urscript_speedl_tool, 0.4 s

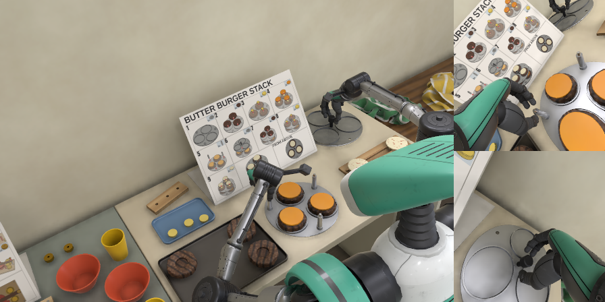R 275 992 1320, 1 100 0, -45 0 89, 36, tips 15 21 124, 24 73 125, 7 72 125, -10 40 66, -22 39 60. L 18 964 937, -2 100 5, 11 5 -99, 19, tips 15 -29 124, 24 -63 125, 6 -64 126, -10 -43 56, -22 -41 51. Base. Camera 1038, -7 64 76, 99 11 0

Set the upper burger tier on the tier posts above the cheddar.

speedl(in_tool([0.000, 0.000, 0.000, 0.00, 0.00, 0.00]), a=5) # right
rq_move(161) # right
set_thumb([0.000, 0.000, 0.000]) # right
set_index([0.000, 0.000, 0.000]) # right
set_middle([0.000, 0.000, 0.000]) # right
set_ring([0.000, 0.000, 0.000]) # right
set_little([0.000, 0.000, 0.000]) # right
speedl(in_tool([-0.189, 0.032, -0.044, -0.02, 0.02, 0.27]), a=5) # left
rq_move(65) # left
set_thumb([0.000, 0.057, 0.000]) # left
set_index([0.000, -0.056, 0.000]) # left
set_middle([0.000, -0.055, 0.000]) # left
set_ring([0.000, 0.005, 0.019]) # left
set_little([0.002, 0.003, 0.017]) # left
set_base([0.000, 0.000, 0.000])
